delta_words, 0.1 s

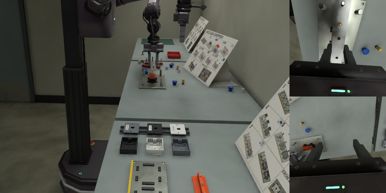R 180 235 1388, 0 100 0, -12 0 -99, 79. L 56 429 1650, 0 100 0, 100 0 1, 29. Base. Camera 1390, 1 36 93, 100 -2 0

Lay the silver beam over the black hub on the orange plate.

R away 1 L left 1 down 2 near 3 cw 2 close 29 B500500500
